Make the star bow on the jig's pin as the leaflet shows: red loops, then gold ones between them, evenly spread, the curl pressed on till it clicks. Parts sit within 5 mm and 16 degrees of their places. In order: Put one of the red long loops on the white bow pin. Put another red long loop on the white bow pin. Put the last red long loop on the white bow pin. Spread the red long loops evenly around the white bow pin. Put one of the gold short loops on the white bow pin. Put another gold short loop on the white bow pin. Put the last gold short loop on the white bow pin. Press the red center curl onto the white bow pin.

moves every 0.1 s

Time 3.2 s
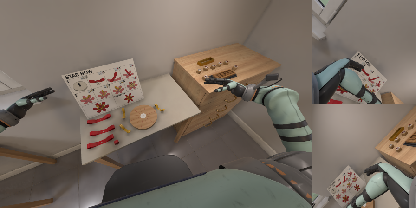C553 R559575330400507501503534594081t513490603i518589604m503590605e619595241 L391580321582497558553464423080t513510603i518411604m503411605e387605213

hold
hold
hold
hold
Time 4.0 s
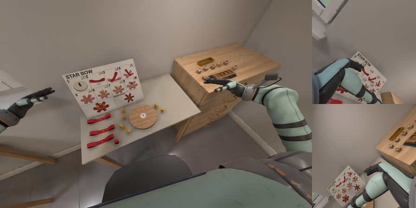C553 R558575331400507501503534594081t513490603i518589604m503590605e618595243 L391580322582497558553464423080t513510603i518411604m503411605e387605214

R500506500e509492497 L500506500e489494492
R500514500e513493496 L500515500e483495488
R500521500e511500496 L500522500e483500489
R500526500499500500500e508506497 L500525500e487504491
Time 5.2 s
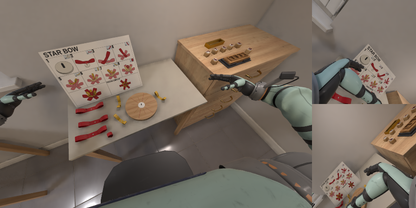C557 R561572321400508501504534594081t513490603i518589604m503590605e628577230 L393577313582497558553464423080t513510603i518411604m503411605e376584197

L501498498
hold
hold
Lm500501500
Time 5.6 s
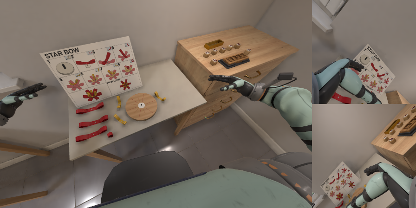C557 R561573321400507501504534594081t513490603i518589604m503590605e627578230 L393577313582497558553464423080t513510603i518411604m503411605e376584197

Li498500500m500516499
Li497500500m500537488
Li496500500m501547468
Li497500500m502535463
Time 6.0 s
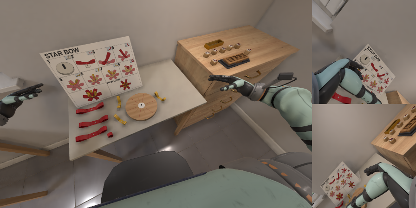C557 R561573321400507501504534594081t513490603i518589604m503590605e627578230 L393577313582497558553464423064t513510603i514411604m504456584e376584197

Lm501515474
Lm501504489
Lm500501495
Lm500500496
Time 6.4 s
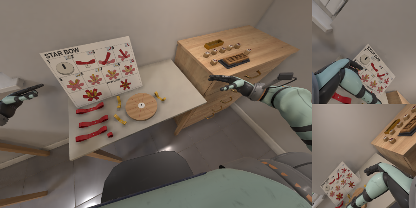C557 R561573321400507501504534594081t513490603i518589604m503590605e627578230 L393577313582497558553464423060t513511603i513411604m505464566e376584197

Rm500499500
Ri498500500m500484499
Ri496500500m500463488
Ri496500500m501453468
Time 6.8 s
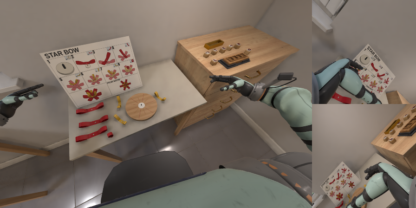C557 R561573321400507501504534594073t513490603i515589604m503561599e627578230 L393577313582497558553464423061t513511603i513411604m505463563e376584197

Ri497500500m502465463
Rm501485474
Rm501496489
Rm500499494
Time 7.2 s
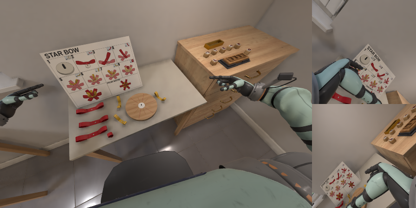C557 R561573321400507501504534594061t513490603i513589604m505537566e627578230 L393577313582497558553464423061t513511603i513411604m505463563e376584197

Rm500500496
L502502499500501502500t500494501i499505501
L505507498500502505500t500491500i499510498
L509514498499504508500t500488495i500512494
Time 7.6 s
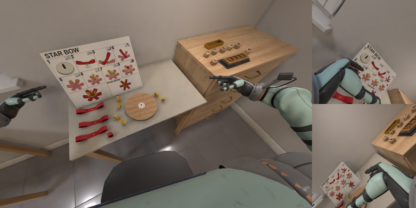C557 R561573321400507501504534594061t513489603i513589604m505537563e627578230 L395580313583501556553467422049t513503604i512420604m505463563e376585197

L513520497499505512500t500487488i500513487
L515524497499506515500t500489488i501511489
L516525497499507516500t501489491i501510493
L516526497499507516500t500497499i500500499
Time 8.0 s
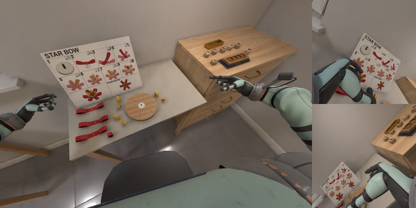C557 R561573321400507501504534594061t513489603i513589604m505537563e627578230 L402592311585521548552477417027t514488592i514435592m505463563e377587198

L516526497498507516500t500494499i501506498m500500498
L517526496498507516500t499500499i500503500m500500499
L517526496499507516500t500498498i500504499
L517526497499507516500t500494498i501508498m500500499
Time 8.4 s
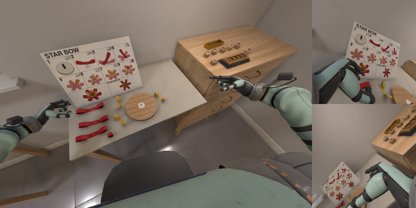C557 R561573321400507501504534594061t513489603i513589604m505537563e627578230 L408604310583540539548487413023t513486591i514438591m505463562e378589199

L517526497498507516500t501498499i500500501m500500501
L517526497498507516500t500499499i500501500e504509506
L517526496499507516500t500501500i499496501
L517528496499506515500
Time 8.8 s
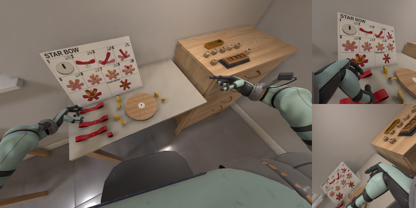C557 R561573321400507501504534594061t513489603i513589604m505537563e627578230 L417619308573562529539497408020t513484590i514439591m505463563e380593201

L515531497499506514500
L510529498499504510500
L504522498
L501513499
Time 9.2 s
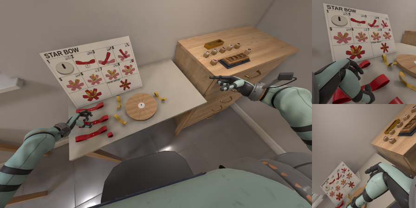C557 R561573321400507501504534594061t513489603i513589604m505537563e627578230 L420631308567570525535500406021t513484590i514438591m505463563e384598202

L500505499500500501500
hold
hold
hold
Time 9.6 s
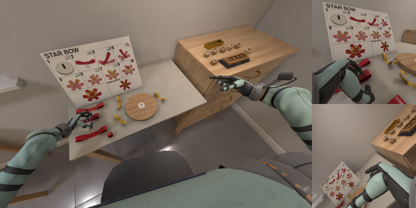C557 R561573321400507501504534594061t513489603i513589604m505537563e627578230 L420632308566571525535501406021t513484590i514438591m505463563e384599202

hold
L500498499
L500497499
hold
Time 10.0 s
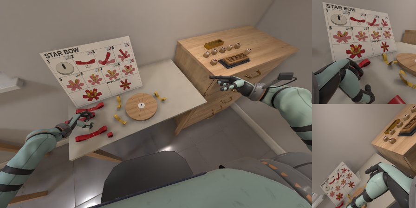C557 R561573321400507501504534594061t513489603i513589604m505537563e627578230 L420631308566571525535501406021t513484590i514438591m505463563e384599202

hold
L499497499t500501500i500499500
L494492499t499506501i499494500
L488485499500499500500t499510504i499490503
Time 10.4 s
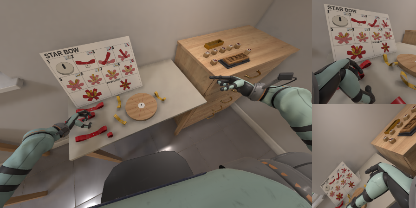C557 R561573321400507501504534594061t513489603i513589604m505537563e627578230 L419630308566571525535501406023t513485590i513436591m505463563e383597202

L480479499500497499500
L472478499500496499500
L468491499499496500500i500499501e491486496
L469506499500497500500
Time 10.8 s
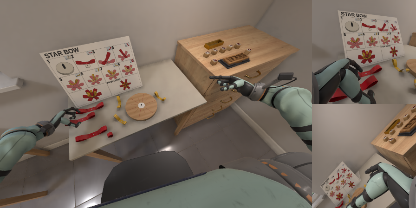C557 R561573321400507501504534594061t513489603i513589604m505537563e627578230 L406624308565571528540499408036t512494594i512428595m505463563e378590201

L480513499500498500500
L492514499
L498508499
L500501499
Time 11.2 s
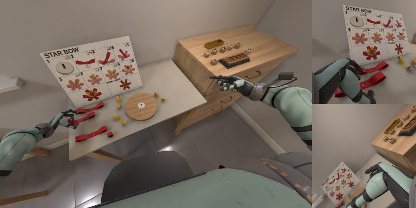C557 R561573321400507501504534594061t513489603i513589604m505537563e627578230 L402629308565571529541499409035t512494594i512428595m505463563e379591200

hold
hold
L501500500500496500500
L502502500499492500500
L503503501499488499500
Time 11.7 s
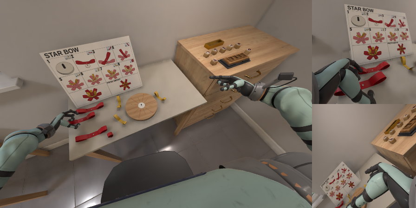C557 R561573321400507501504534594061t513489603i513589604m505537563e627578230 L402630308563571532547499412035t512494594i513428595m505463563e381593200

L504504502499485499500
L504505502499483499500
L503505502498482499500
L502506501499485499500
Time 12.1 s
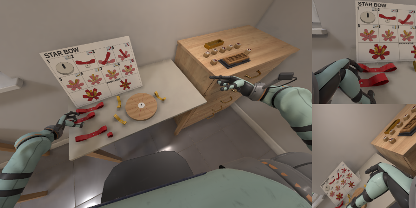C557 R561573321400507501504534594061t513489603i513589604m505537563e627578230 L403632310555570545567496426035t512494594i513428595m505463563e392605198

L502507501499489500500
L502509500499494500500
L501510500500498500500
L500508499
